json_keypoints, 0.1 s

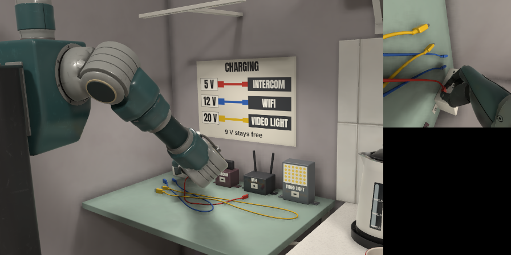R 708 -71 37, 65 -22 -73, 27 96 -5, 2, tips 17 35 124, 16 59 125, 7 45 63, -10 43 56, -22 41 51. Base. Camera -595 -589 455, 92 36 -17, 35 -93 -5
{"arm": {"points": [629.9, -43.9, 123.8, 705.1, -81.1, 37.3, 711.1, -60.0, 36.2], "thumb": [17.1, 35.2, 124.1], "index": [15.6, 59.5, 125.4], "middle": [6.7, 44.9, 63.1], "ring": [-10.2, 42.6, 56.2], "little": [-22.2, 41.4, 51.2]}, "base": [0.0, 0.0, 0.000]}

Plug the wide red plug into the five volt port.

{"arm": {"points": [635.5, -47.0, 124.0, 711.0, -83.7, 37.8, 716.6, -64.6, 36.7], "thumb": [18.0, 64.1, 111.1], "index": [21.7, 30.3, 111.2], "middle": [6.6, 45.0, 63.8], "ring": [-10.3, 42.8, 56.5], "little": [-21.5, 41.5, 51.9]}}
